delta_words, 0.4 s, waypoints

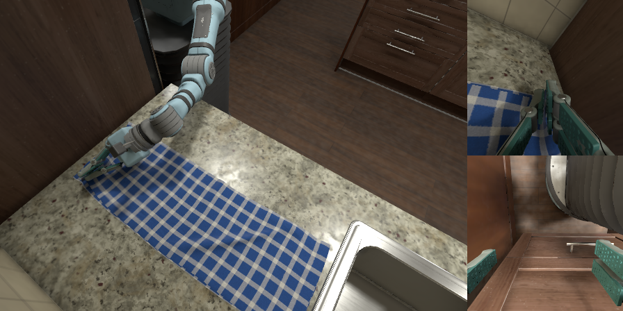R -544 877 1010, 0 100 0, 82 0 -57, 120. L -332 572 303, -82 41 -39, -56 -54 62, 2. Camera 1527, 3 85 53, 100 -3 0

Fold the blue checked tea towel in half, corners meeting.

R right 0 L right 14 up 12 away 1 tipnear 1 cw 1 tipleft 3 open 3
